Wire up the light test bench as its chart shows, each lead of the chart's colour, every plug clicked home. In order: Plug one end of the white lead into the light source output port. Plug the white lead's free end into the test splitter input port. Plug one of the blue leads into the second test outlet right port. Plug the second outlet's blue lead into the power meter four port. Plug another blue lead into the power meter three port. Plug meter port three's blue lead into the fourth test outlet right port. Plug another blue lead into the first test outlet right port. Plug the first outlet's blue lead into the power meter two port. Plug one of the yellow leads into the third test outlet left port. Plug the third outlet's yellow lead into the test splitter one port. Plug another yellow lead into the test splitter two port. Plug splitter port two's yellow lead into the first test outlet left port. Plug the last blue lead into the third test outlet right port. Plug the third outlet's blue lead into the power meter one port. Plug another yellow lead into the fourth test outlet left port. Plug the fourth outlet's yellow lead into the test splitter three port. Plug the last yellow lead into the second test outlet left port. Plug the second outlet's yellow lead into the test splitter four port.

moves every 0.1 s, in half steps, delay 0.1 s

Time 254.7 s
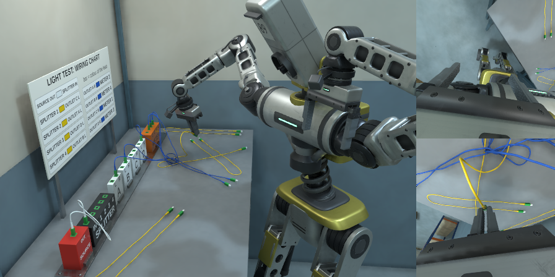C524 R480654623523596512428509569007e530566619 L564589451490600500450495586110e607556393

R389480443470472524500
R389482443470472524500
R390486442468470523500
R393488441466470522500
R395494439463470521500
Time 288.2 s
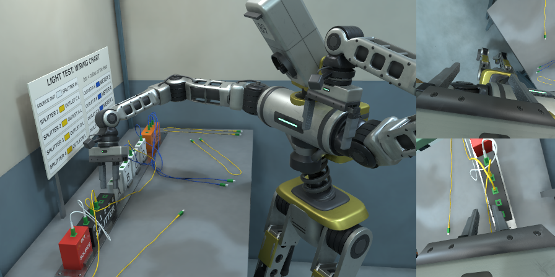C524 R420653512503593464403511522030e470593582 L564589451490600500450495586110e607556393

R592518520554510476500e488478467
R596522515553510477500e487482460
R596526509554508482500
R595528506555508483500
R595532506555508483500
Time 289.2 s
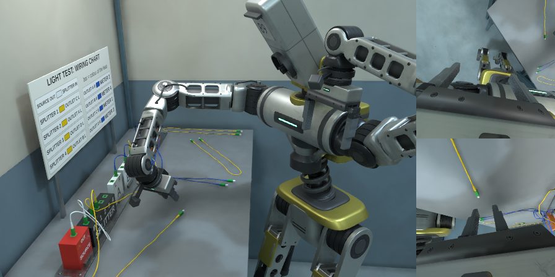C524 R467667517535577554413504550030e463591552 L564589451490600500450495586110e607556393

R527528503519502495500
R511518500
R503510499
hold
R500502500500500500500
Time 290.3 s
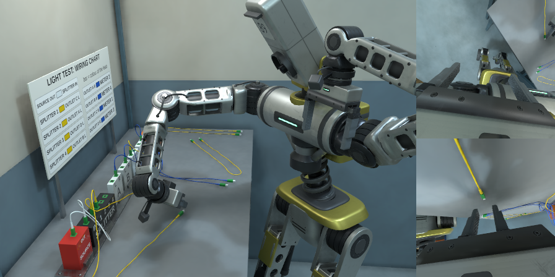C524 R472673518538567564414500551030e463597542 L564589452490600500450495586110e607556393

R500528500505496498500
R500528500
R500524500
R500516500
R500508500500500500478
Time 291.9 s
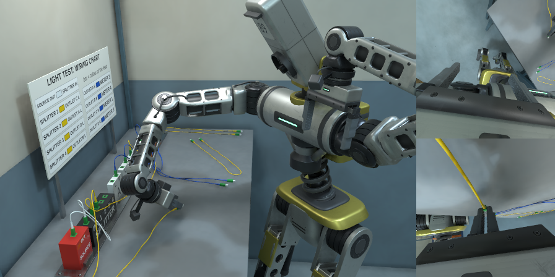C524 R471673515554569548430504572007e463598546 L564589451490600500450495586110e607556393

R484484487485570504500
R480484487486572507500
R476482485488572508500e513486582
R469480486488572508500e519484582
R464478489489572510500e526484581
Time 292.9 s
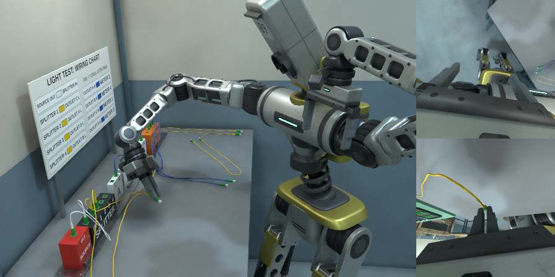C524 R453661510540580456550522584007e472592588 L564589451490600500450495586110e607556393

R420464529514564513500
R419466537520560513500e513470514
R423468543529556513500e506470502
R426472544536552511500e495474487
R434478546542548509500e484476471
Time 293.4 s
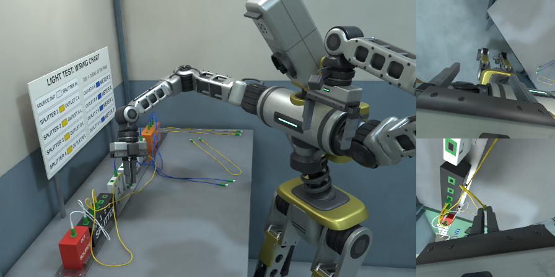C524 R432651518502590457586521547007e477587594 L564589451490600500450495586110e607556393

R444484543549544508500
R455490539555542504500
R463498534558540501500e463482419
R472502529557538499500
R479506524559534495500
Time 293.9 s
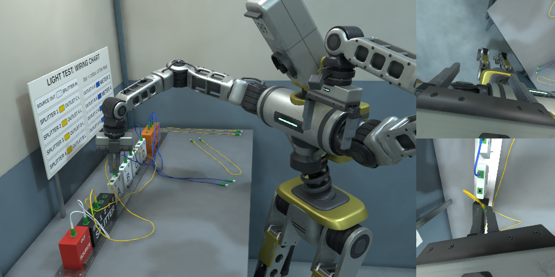C524 R418647529488599504598511517007e471580581 L564589451490600500450495586110e607556393

R485508520560530493500e469514386
R490512513554526491500
R493516512548522490500
R494514508536516492500
R496514505525510493500
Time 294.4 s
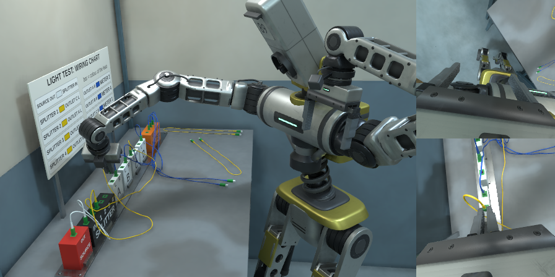C524 R414650534502584554600502493007e464584552 L564589451490600500450495586110e607556393

R498512504512506497500
R499510502505502498500
R499506502
R500502500500500500500
hold
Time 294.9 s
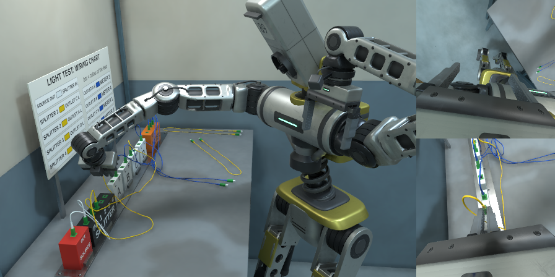C524 R413653535508577564599499488007e463590542 L564589451490600500450495586110e607556393

hold
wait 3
R498506499
R498512499
R501514498
R501510498
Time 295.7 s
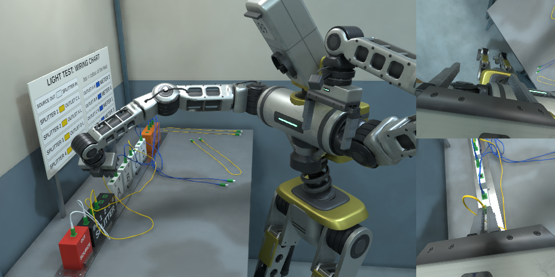C524 R413654535508577563599500487007e463591542 L564589451490600500450495586110e607556393

R500512500
R500514500
R500520500
R500526500
R500530500
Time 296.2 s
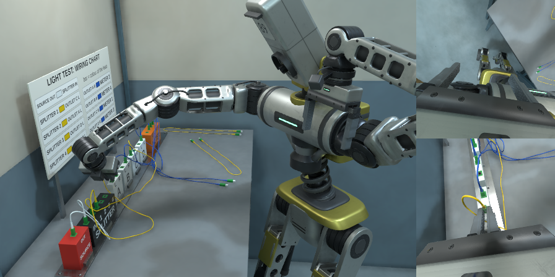C524 R413657535508576564599500487007e464593541 L564589451490600500450495586110e607556393

R500530500
hold
hold
hold
hold
R500514500
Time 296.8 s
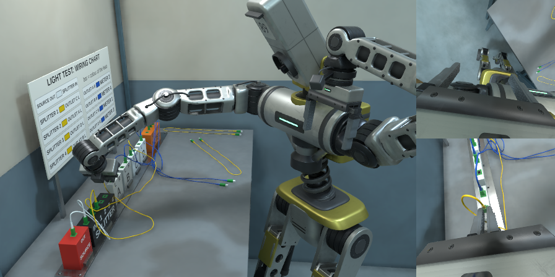C524 R413658535508576565599501487007e464595540 L565590451490599500450495586110e607556393

R500506500
R500504500
hold
hold
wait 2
R500504500500500500523
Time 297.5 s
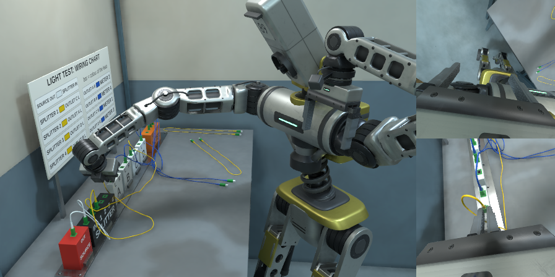C524 R413658535508576564599500487007e463594541 L564589451490600500450495586110e607556393

hold
hold
hold
R498494495
R497482486
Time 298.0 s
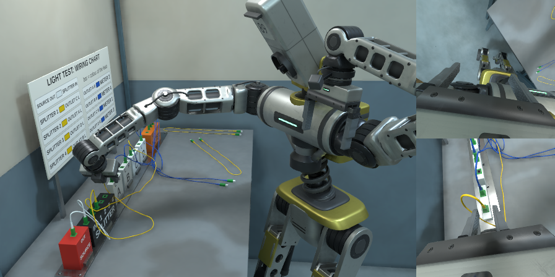C524 R413658535508576564599500487030e463594541 L564589451490600500450495586110e607556393

R503470473493496497500
R515460465483486495500
R528464466470476489500e499444558
R543476471458466482500
R558488477451460477500
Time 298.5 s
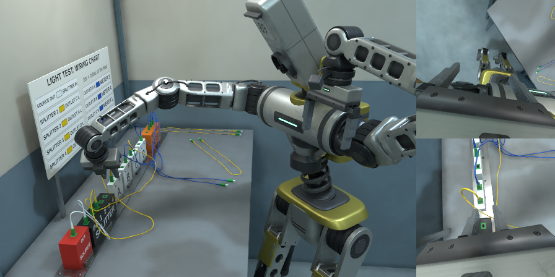C524 R417650527505586551600493501030e463587546 L564589451490600500450495586110e607556393

R572494481450458474500
R584498486451460472500
R596502494452462470500
R603506503454464469500
R608510512459464469500e534520589
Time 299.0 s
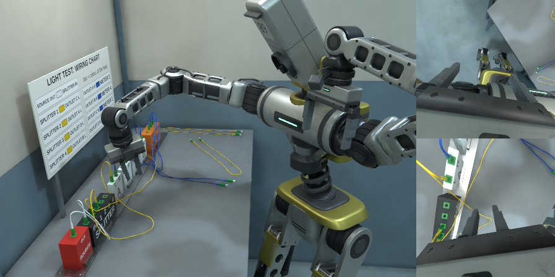C524 R439649523516598513588480543030e467584574 L564589451490600500450495586110e607556393

R612512522463466471500e540522585
R615514532465468470500
R614518543467470470500
R611520550469472471500
R609520556473472471500
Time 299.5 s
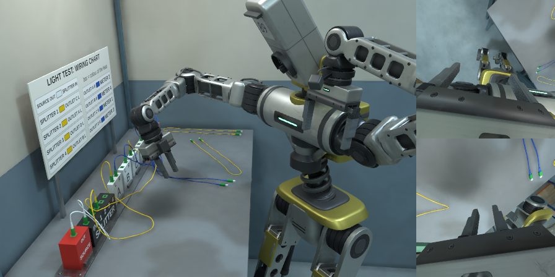C524 R466652530538592491567480571030e479591597 L564589451490600500450495586110e607556393

R606522561475474472500
R601526568474474474500
R598530575476476474500
R593532577478478475500e577516544
R588534578480478476500e573512538
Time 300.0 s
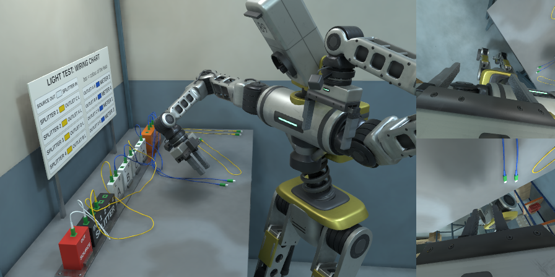C524 R494658547561577482543487589030e498597614 L564589451490600500450495586110e607556393

R580536578479480478500e564510528
R570540574480482480500
R554540562483486484500
R535536546489492491500e507490503
R520528528493496495500e496490498
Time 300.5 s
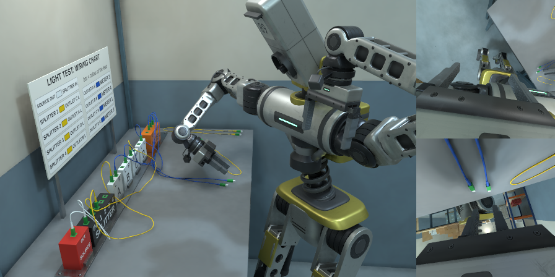C524 R515669567578559480526499597030e514598622 L564589452490600500450495586110e607556393

R509518515e490492498
R502510505
hold
hold
hold
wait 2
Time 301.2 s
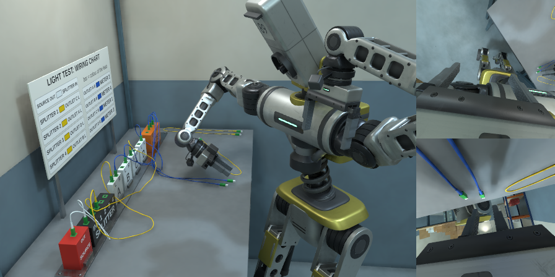C524 R517673570579558480525500597030e513596621 L564589451490600500450495586110e607556393

R501516498500500500492
R501532498e467498490
R500536500e462498486
R500530500
R500520500
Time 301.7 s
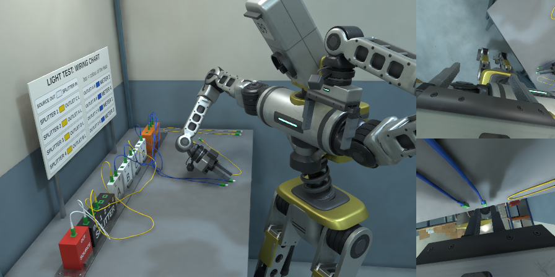C524 R517679570579557480525500597022e507596619 L564589451490600500450495586110e607556393

R500510500500502500478
hold
R500500500500500500500
hold
R500498500
R500484500
R495468502499502502500
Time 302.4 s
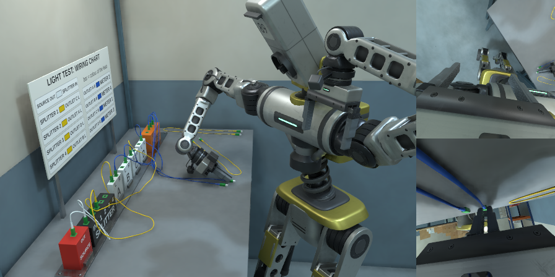C524 R517680570579557479525500597008e505597618 L564589451490600500450495586110e607556393

R472454510500506515500
R443446521500512530500
R420448533503512543500
R404458541509512550500
R393466545513508551500
